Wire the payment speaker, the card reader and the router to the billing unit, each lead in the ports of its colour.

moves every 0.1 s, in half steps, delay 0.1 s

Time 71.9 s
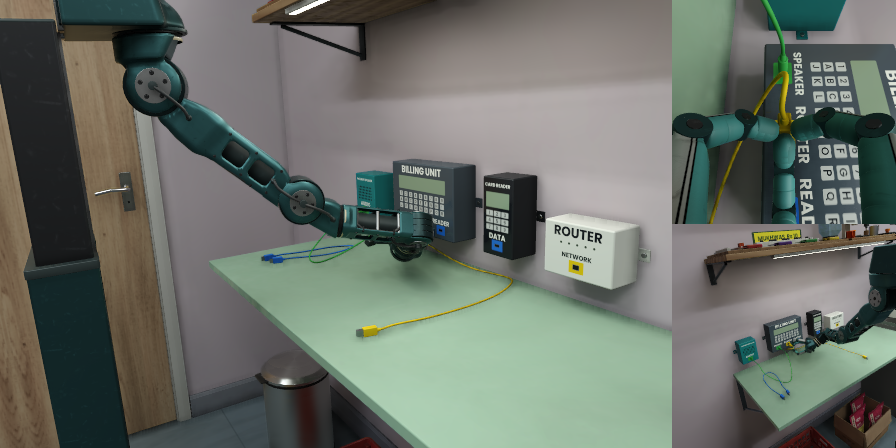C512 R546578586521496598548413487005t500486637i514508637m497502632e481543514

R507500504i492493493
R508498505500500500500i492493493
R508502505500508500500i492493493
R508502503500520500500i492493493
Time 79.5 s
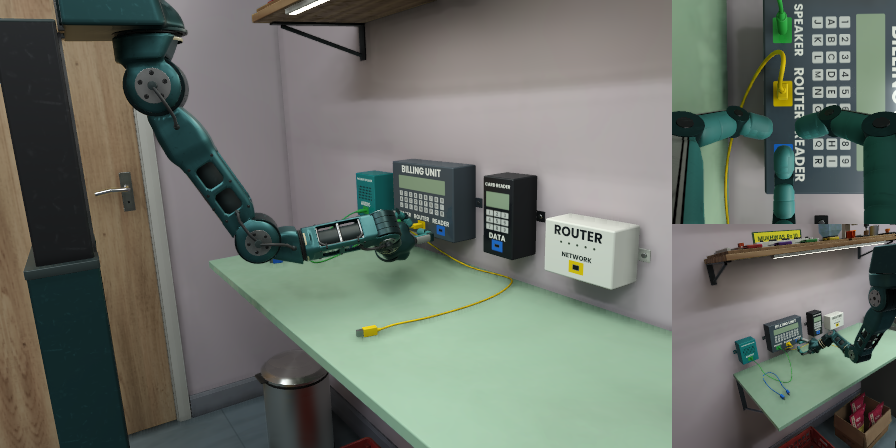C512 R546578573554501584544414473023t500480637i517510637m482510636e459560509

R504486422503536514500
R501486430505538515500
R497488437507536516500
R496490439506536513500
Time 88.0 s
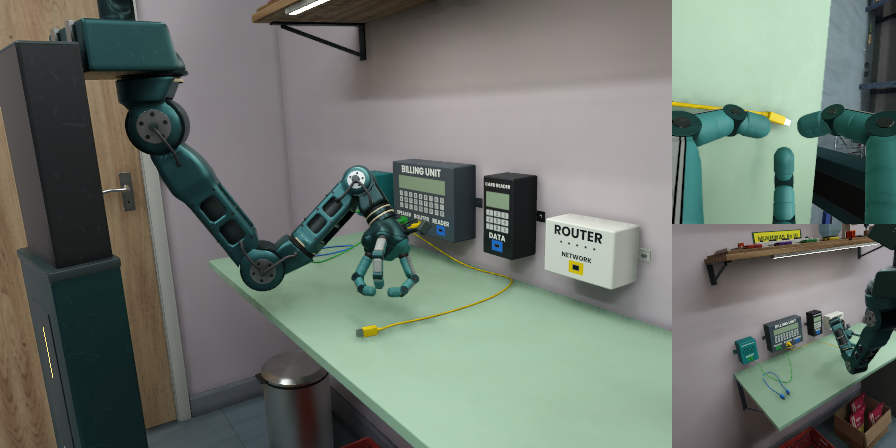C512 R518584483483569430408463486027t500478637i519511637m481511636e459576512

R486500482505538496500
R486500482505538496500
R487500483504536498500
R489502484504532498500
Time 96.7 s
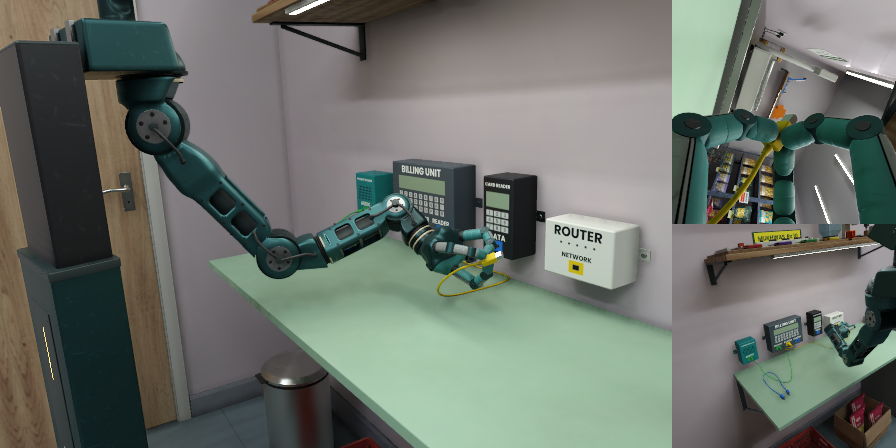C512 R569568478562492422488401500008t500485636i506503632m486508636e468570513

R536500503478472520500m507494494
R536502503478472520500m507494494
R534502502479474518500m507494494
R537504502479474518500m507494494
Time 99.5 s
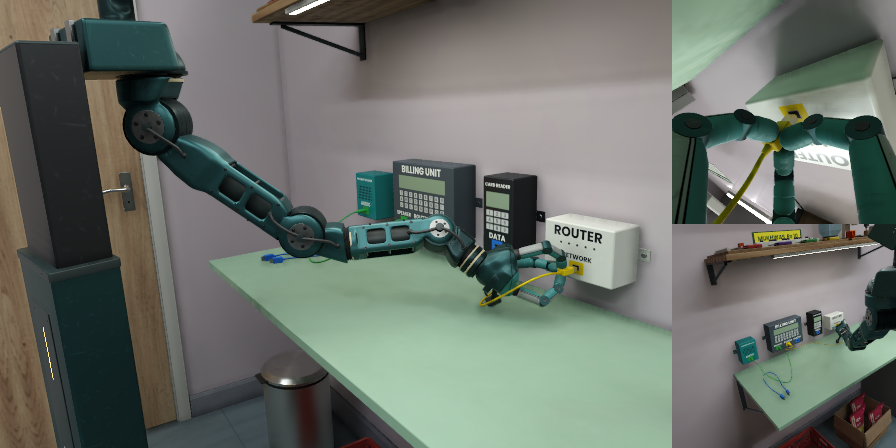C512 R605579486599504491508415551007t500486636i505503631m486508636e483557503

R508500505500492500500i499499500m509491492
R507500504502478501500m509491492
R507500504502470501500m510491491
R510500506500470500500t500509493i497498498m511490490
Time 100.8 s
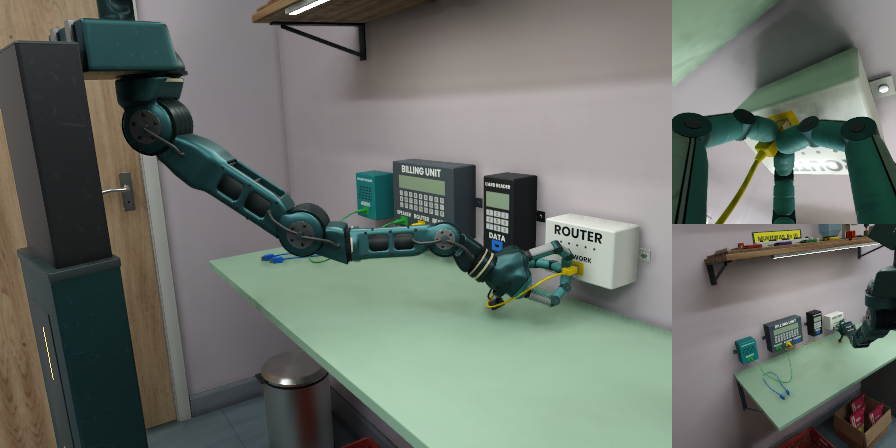C512 R607578488599503513496414551005t500485636i502501630m487508635e484555497

R509498508m513488488
R511498509t500511491m513488488
Rm513488488
R506500506i500500501m513488489
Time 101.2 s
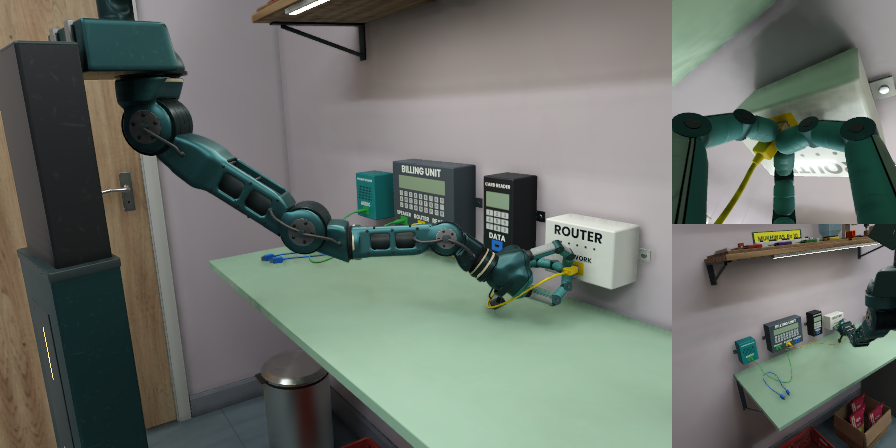C512 R608578488599504513497414551004t500485636i501501630m487508635e485553497

Rm513488489
Rm512488489
Rm512488489
Rt500509494m510491492
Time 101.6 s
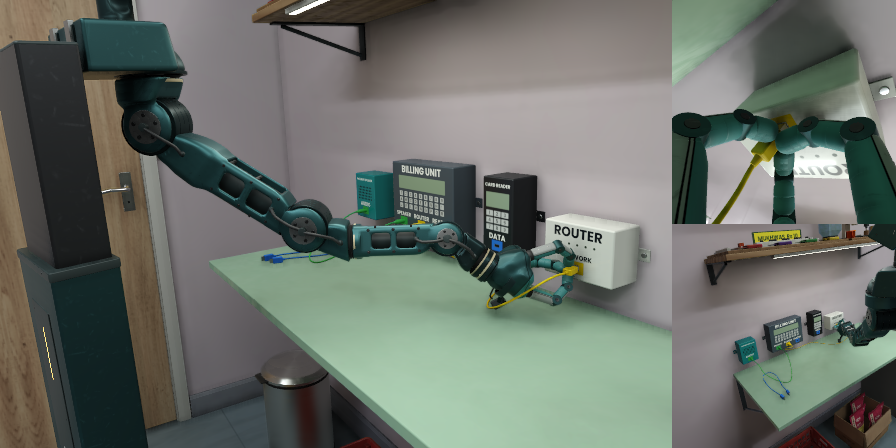C512 R608578488599503513496414551004t500485636i501501630m487508635e486553497

R501498503500496500500t500503498m503497498
R500498500500494500500t500499500i501500500m499500500
R498500499500492500500t500498500i501501500
R495500497500494500500t500498500i502501500m498501500
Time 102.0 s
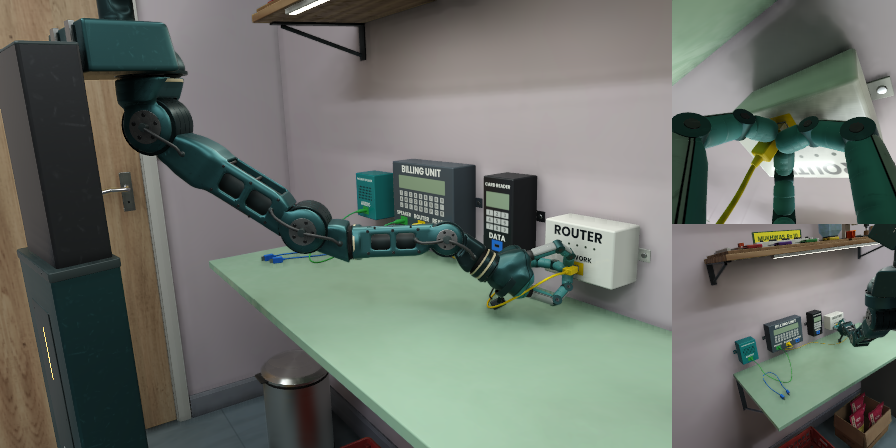C512 R608578488599503515495414551005t500485636i502501630m487508635e485553497

R489500491500498500500t500497500i503502500m497502500
R485500486500506500500t500497500i503502500
R484500483501514498500m499501500
R484500483500520496500t500499500i506503502m501500500
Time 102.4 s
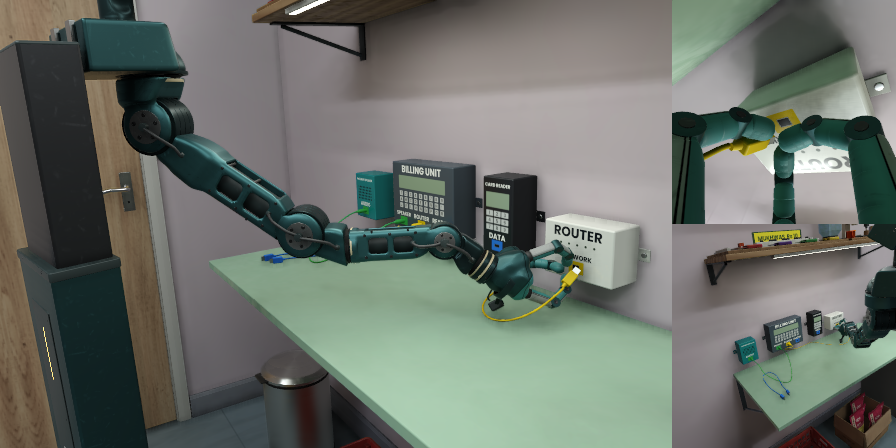C512 R606578487599503516495414551011t500482636i504503630m484509635e483556496

R483500485500522496500t500501500i508505505m501499501
R486500489502522497500t500501500i508505505
R493498493502514497500i506504504m500500501
hold
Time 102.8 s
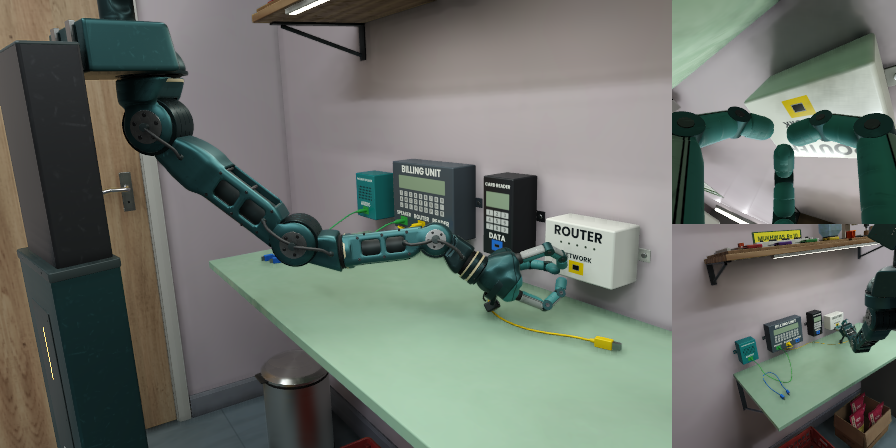C512 R603578483600501501500414551017t500481636i512507634m484509636e480560498

hold
Ri501501501
R497500501t500499500i502501501m499501500
R482500506
R465500514
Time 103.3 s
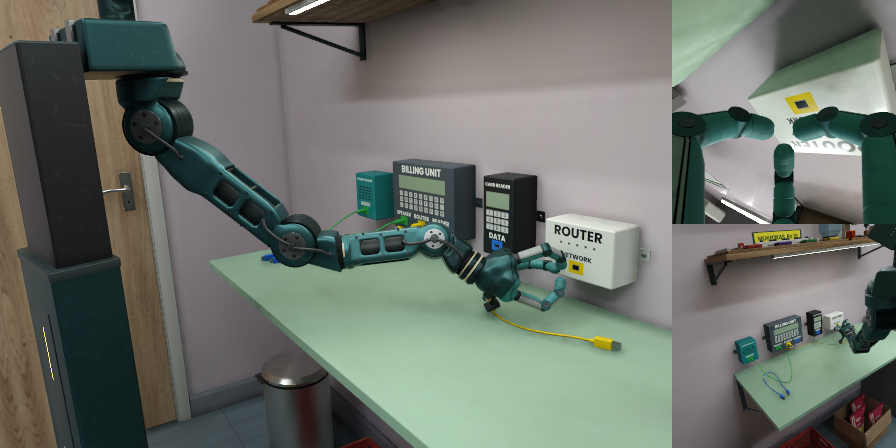C512 R603578483600500499500414550020t500482636i515509636m484509636e479560499

R446488526500500496500
R439470530499500490500
R451444522499500483500
R470418507499500476500
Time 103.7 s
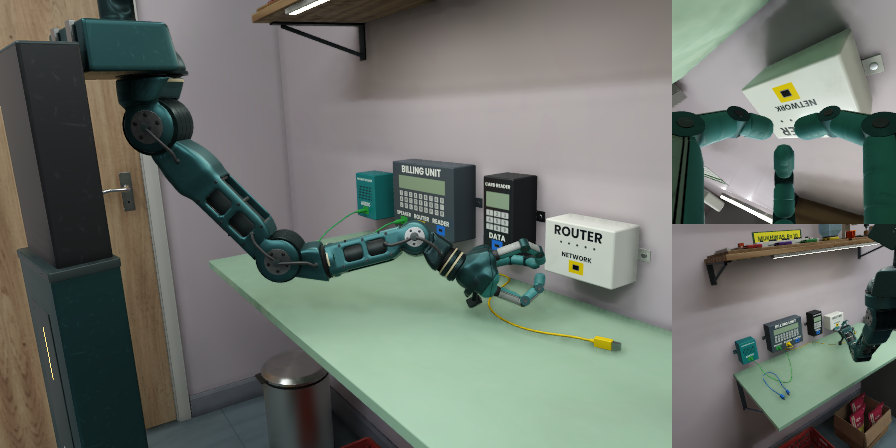C512 R593576487600497499498414550022t500481636i516510636m483510636e470570501

R482404496497500470500
R485402490497500470500
R486402489497500470500
R485402490497500470500
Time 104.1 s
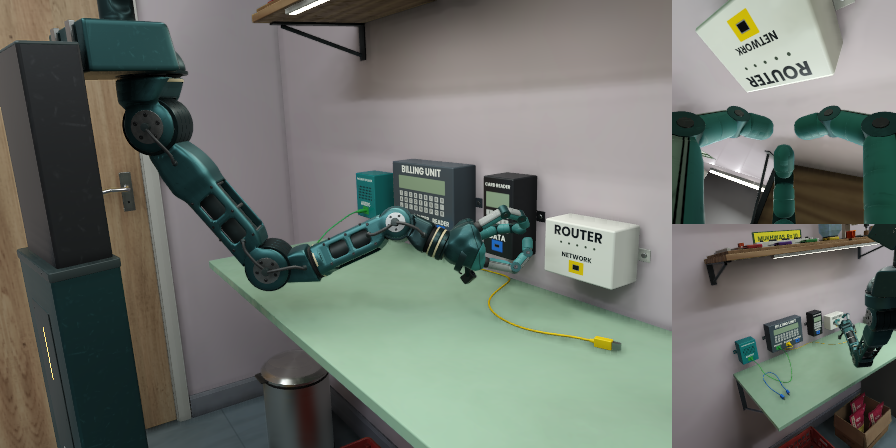C512 R588559488598481499484416552022t500481636i516510636m483510636e465573502

R485404490497500470500
R485410490498500473500
R488430493498500477500
R490450496498500485500
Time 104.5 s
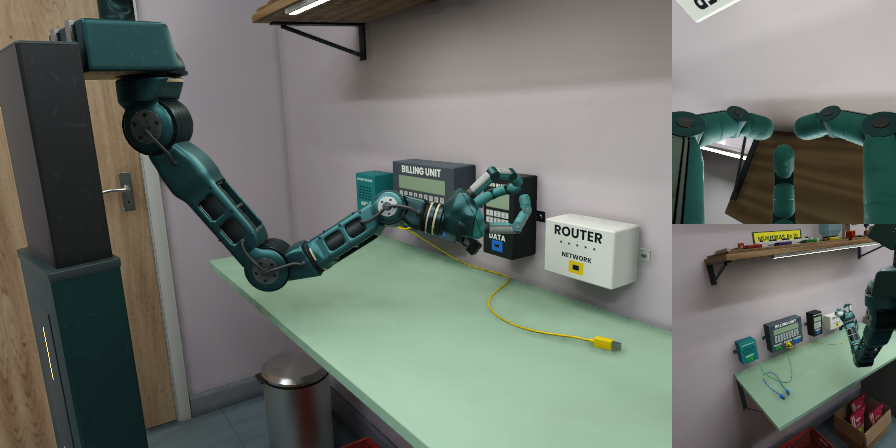C512 R585539486592462500468422554022t500481636i516510636m483510636e466572501

R494474499
R498490499499500497500
hold
R500502500
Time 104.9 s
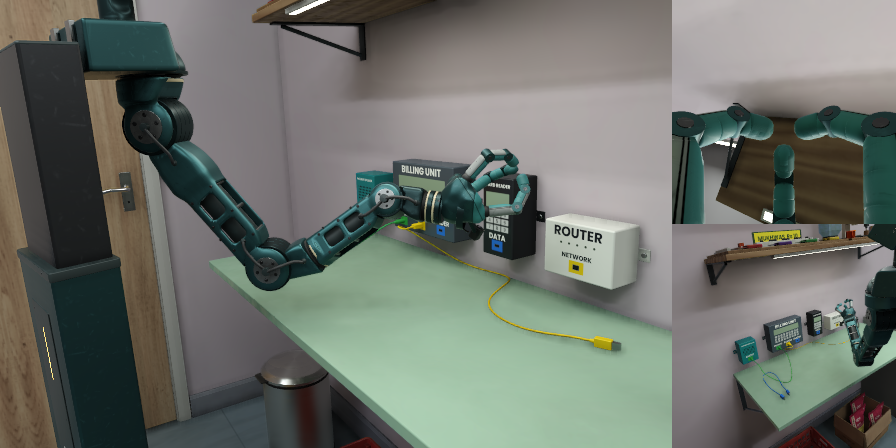C512 R583529485588453500461426555022t500481636i516510636m483510636e466572500

R500500500
R500490500e500490500
R500474500e500474500
R500460500e500460500
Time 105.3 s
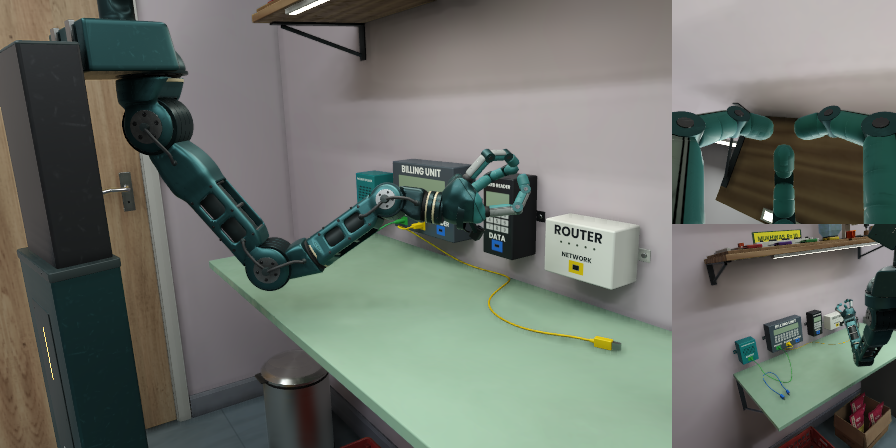C512 R583529485588453500461426555022t500481636i516510636m483510636e466572500

R500460500e499458502
R500470500e499468502
hold
R499498502
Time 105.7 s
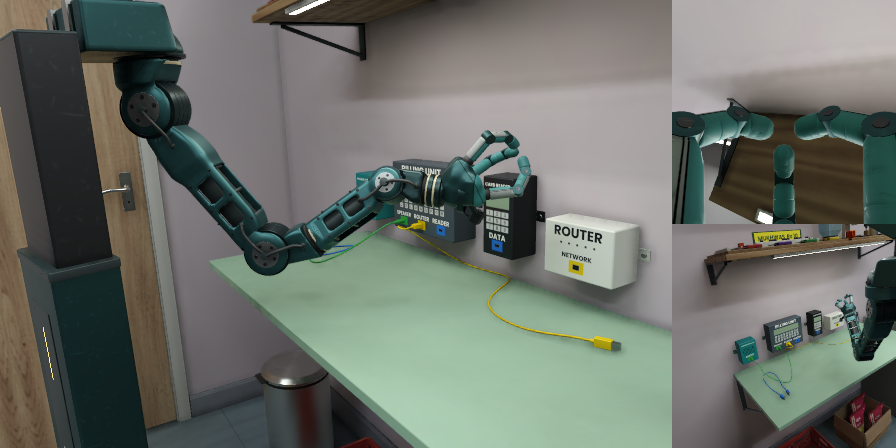C512 R583521485588453500460426555022t500481636i516510636m483510636e466564500

hold
R500498500
hold
R498502503502502501500t500498500i502501500m498501500
R495510520508504503500
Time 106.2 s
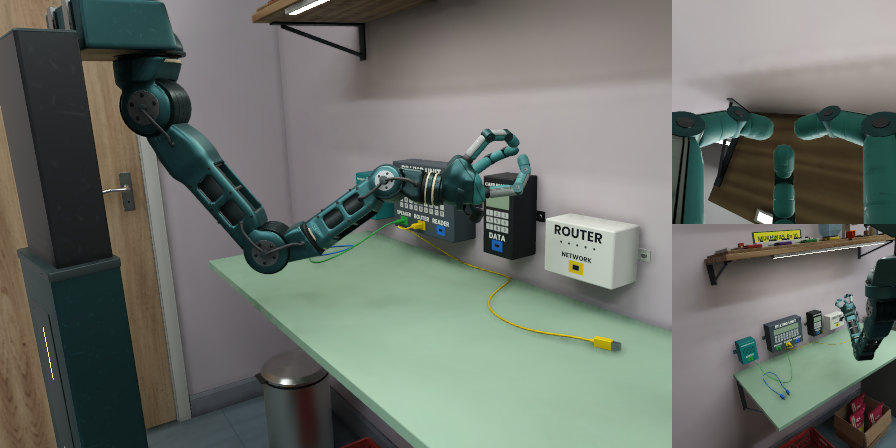C512 R583521485588453500461426555022t500481636i516510636m483510636e466563500

R486520541513506506500
R475530560521510508500
R466536570526516511500
R459538573529520511500
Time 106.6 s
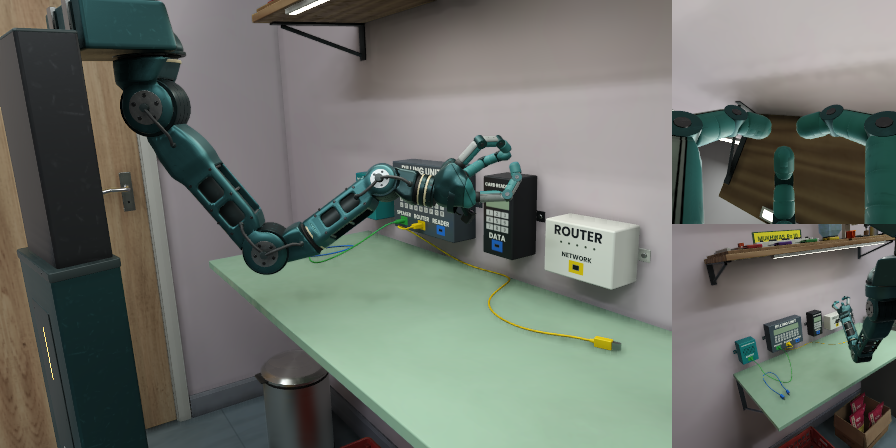C512 R581525492590457492466420549026t500479636i518511636m482511637e464565505

R457540577530520509500
R455540576531522507500
R455542576530522509500
R454540577530522509500
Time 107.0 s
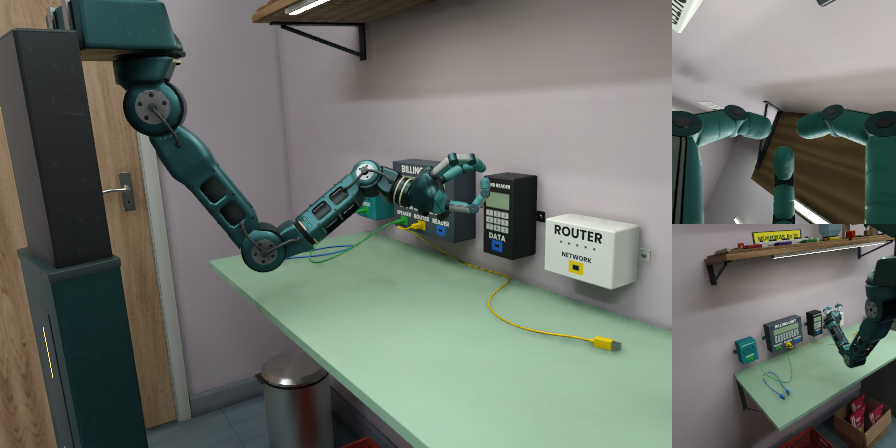C512 R572533507590467471478409535026t500479636i518511636m481511637e460567516

R453540579530524509500
R453540579531524507500
R450540580531524507500
R450540580530524509500
